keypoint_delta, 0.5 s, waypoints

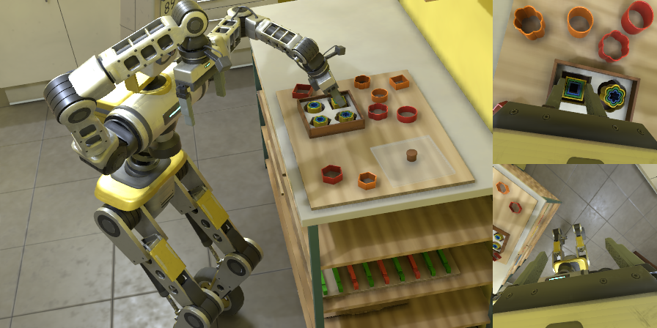R -182 831 1257, 0 100 0, -53 0 -85, 110. L 152 1196 1779, 44 89 7, 16 0 -99, 37. Base. Camera 1247, -7 62 78, 99 11 0

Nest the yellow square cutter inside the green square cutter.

R500500500 L500501500502500485498500515
